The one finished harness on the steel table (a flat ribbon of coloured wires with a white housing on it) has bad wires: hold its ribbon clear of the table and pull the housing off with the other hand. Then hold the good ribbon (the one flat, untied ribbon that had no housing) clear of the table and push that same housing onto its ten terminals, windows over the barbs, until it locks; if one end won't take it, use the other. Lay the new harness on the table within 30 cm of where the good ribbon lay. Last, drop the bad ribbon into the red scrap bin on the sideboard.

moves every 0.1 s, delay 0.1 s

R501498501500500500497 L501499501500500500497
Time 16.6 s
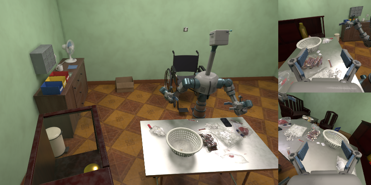C531 R593772672548507413419465453096e604826760 L711761627400507495496514599096e783816681

R502500500501499500500 L497502501501500498500
R503504497502499501493 L492508502501499495491
R504508493504498501500 L484517502502497489500
R507512490507496501491 L475527503504496484491
R509516486509495502500 L470532503505495481500
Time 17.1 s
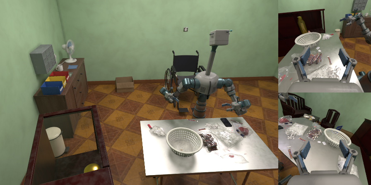C531 R593774670550510414420467450087e603825760 L707766627401516493495512599086e784815680

R509520483510494503488 L468534503506495479490
R510522482511493503500 L467536503506495478500e488491482
R511522481512494503488 L467536503506495478491e481491480
R511523480513494503500 L467536504506495477500e477490478
R511523480512493503489 L467536504506495477491
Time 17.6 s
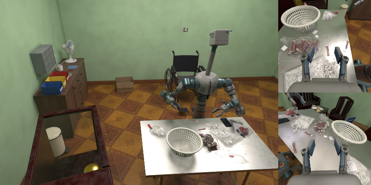C531 R599787659559531426429476434058e593821757 L687788628418556488489504599061e779811673

R511523481512493502500 L467536503506495478500
R512522481512493503489 L467535503505495478491
R512521481512494503500 L469534504505495478500
R511521481512494503493 L471535504506494478497
R509518484510494503500 L475534502504496483500
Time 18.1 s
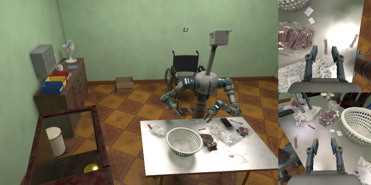C531 R605800647566549443439491421037e580815748 L669808630450586490480500598042e761804661

R508515487508495502500 L480533500e477505502
R507511490506497502497 L487529500
R506506494504498501500 L494520501500500501500
R504502497502499501500 L498510501
hold
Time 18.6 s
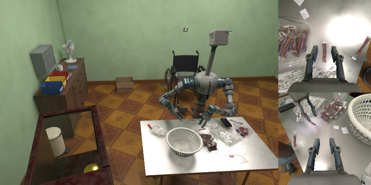C531 R608808641569557455445500416031e573810739 L660823630461592491477500597042e750805661

R501498501500500500500
hold
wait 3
R502496502 L501497501
hold
hold
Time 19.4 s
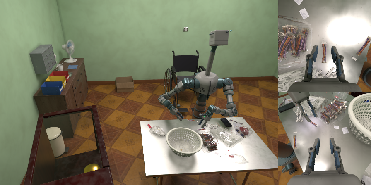C531 R608808641569557455446500416031e573810738 L660824630460591491477500597042e750806662

hold
L500504501500500500495
L500510501500499500491
L500514501
L500515501500499500497
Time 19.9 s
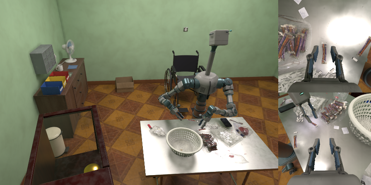C531 R608807641569557455446500416031e573810738 L660827630460591491477500597033e751806662

L500513501
L500510501
L500505501
hold
hold
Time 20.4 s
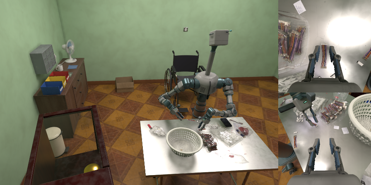C531 R608807641569557455446500416031e573810738 L659834630461591491476500597030e751809664

hold
L501500501
L501501501
L501502501
L501502501
L501502501
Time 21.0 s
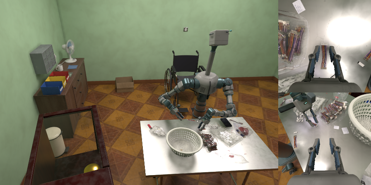C531 R608807641569557455446500416031e573810738 L659835630461591491476500597030e751809665

L501502501
L501502501
L501498501
hold
hold
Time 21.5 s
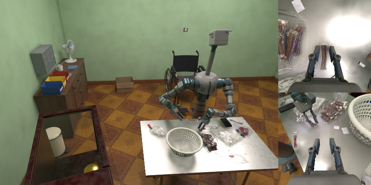C531 R608807641569557455446500416031e573810738 L659835630461591490476500597030e751809665

hold
hold
hold
L501500500
L501501500500500500482
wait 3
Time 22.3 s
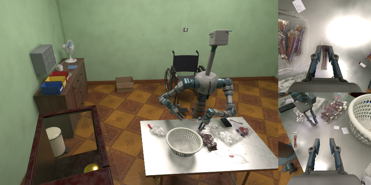C531 R608807641569557455446500416031e573810738 L659835630461591490476500597016e751809665

hold
hold
L500492502500496500500
L500485502500491500500
L500485502500484500500
L499490502500479501500
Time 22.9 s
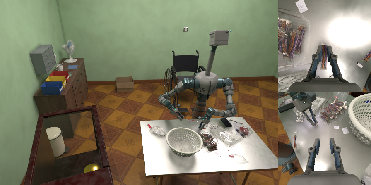C531 R608807641569557455446500416031e573810738 L659833630461591488470500595015e751809664

L499494502499475500500
L500496502499473500500e492497498
L500496502500473500500e495490491
L501496502500473500500e494486488
L500497503500473500500e491486489
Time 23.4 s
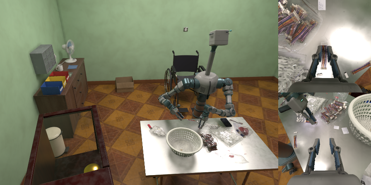C531 R608807641569557455446500416031e573810738 L659830630471591471430500571015e747808664

L500498503500473500500e488485489
L500498502500473500500e486484489
L500498502500473500500e484484490
L500499503500473500500e483484491
L500499504500473500500e482484492
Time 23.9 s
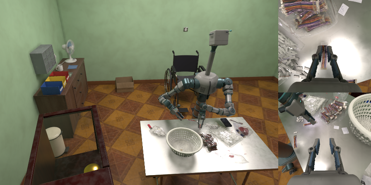C531 R608807641569557455446500416031e573810738 L658829631489591460404500528015e741801659

L500499503500473500500e481483494
L500500503501473500500e481484495
L500500503500473500500e480484495
L501501503500473500500e480484496
L501500503500472501500e481484498
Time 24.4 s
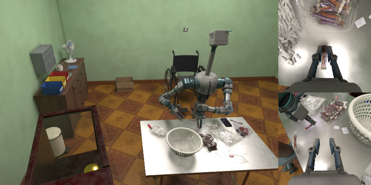C531 R608807641569557455446500416031e573810738 L658830633510591460403500477015e732792655

L500500504500473501500e481485499
L500501504500474500500e481485499
L501501503500476500500e483485499
L501501502500481500500e487487499
L500502502500488500500e490490500
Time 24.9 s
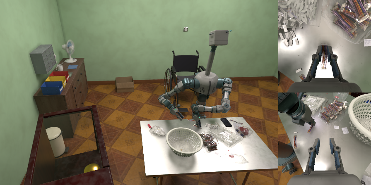C531 R608807641569557455446500416031e573810738 L658832634528591470426500432015e723784654

L500506502500494500500e494494500
L501508502500498501517e497497500
L501506501
L501501501
hold
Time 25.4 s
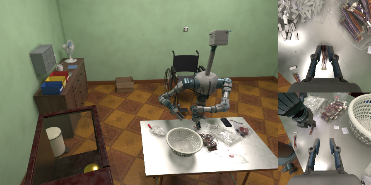C531 R608807641569557455446500416031e573810738 L657835634531591474435500424030e720781654

hold
hold
L501490501e497490497
L503482501499502500500e499478492
R503498501 L509478500499507500500e509471488
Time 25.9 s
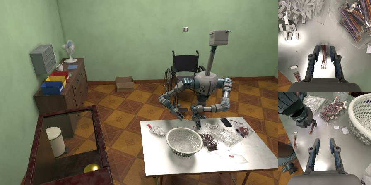C531 R608807641569557455446500416031e573810738 L657833634531591473434500425032e721779653

R506499501 L517478500500514500500e520469485
R510500501500501500500 L526482501501521500500e531475485
R513501501500501500503 L531487501501525500500
R516502501500501500500 L531489501501526500500
R518503500500502500504 L530489500501527499500
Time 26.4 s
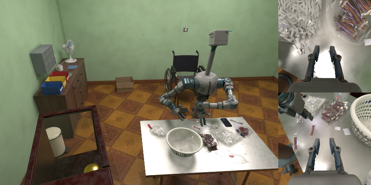C531 R612808641568557455445500417033e573811738 L669824634519591464413499451032e735766645

R520503500 L526489499500527499500
R522503501499502500500 L522490499500526500500
R524504501499502500500 L516492499498526502500
R524504501500502500503 L511494498496526504500
R524504500500502500500 L507495498495525505500
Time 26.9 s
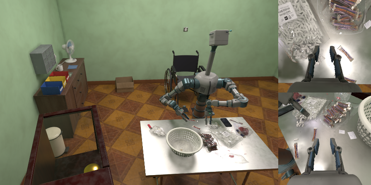C531 R624811640567557452442500419037e576814738 L680820633498590457400497500032e757759643

R524504500500502500500 L505495498495525506500
R523504500500503500500 L504496499494525507500e534497508
R523504501500502500503 L503496499494525507500e534496509
R524504501500502500500 L502495499494525507500e533499511
R524504500499502500500 L502496498494525507500e532499512
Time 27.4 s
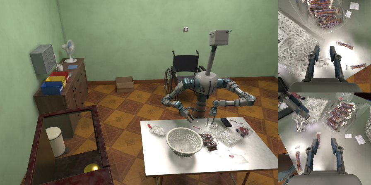C531 R637815639565557450438500421041e580817737 L682818632466583456412489547032e776757646

R524504500499502500500 L502496498494525507500
R523506501500502500503 L501496498494525507500
R522507500500502500500 L500496498495525507500
R520508499500502500500 L500496499495526507500e514484507
R517510499500502500500 L501496499494526507500e508475504
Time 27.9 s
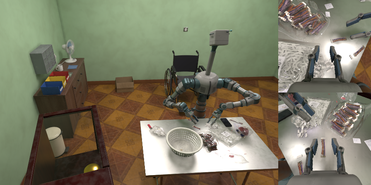C531 R649819639562557447435500424044e587823734 L682816630438573471446487583032e791755652

R513512499 L500496500494525506500e496463499
R508510499 L500497501496519505500e484456495
R504507500500500500497 L500496498496512504500e486471496
R502506500 L500497497496510503500e504509501
R502505499 L500497501497511503500
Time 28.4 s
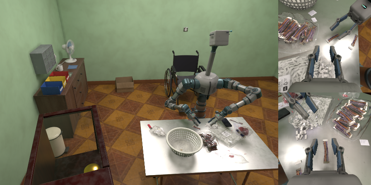C531 R654825637562557446434500425041e592827734 L682815629424564488479493597032e790739653

R503505499 L501497504498512503500
R503507500 L501497502497516504500
R503508499 L500496500495519505500
R502506499 L501497500496516505500
R502503500 L501497501497511504500
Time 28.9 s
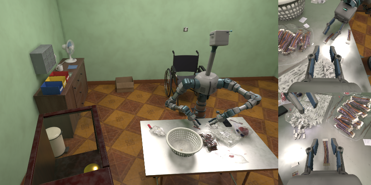C531 R655830636562557446434500425041e594827735 L682814628419559507507498600032e797760656

hold
hold
hold
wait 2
R500499500500500500489
R500501500
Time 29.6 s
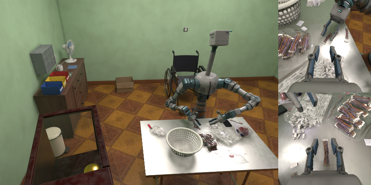C531 R656830636562557446434500425041e594828735 L683814628419557511513500599032e797765657

R500503501500499500500
R500504502
R500504501
R500504501
R500504501500499500500
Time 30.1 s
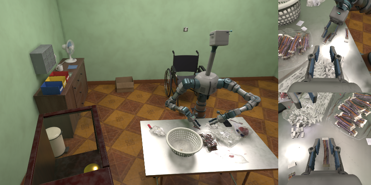C531 R656833636562557447435500424030e594827736 L683814628419557511513500599032e797765657

R500504501
R500504501
R500503501
R500502501
R501502501
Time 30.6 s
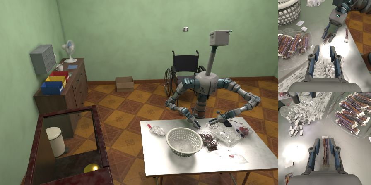C531 R655836636563557447436500423030e594827737 L683814628419557511513500599032e797765657

R501502501
R500499501
hold
hold
hold
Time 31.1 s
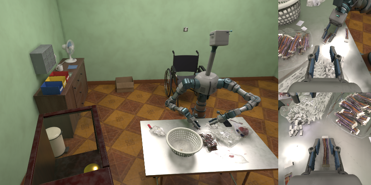C531 R655836636563557447436500423030e594827737 L683814628419557511513500599032e797765657

hold
hold
R501500501
R501500501500500500483
hold
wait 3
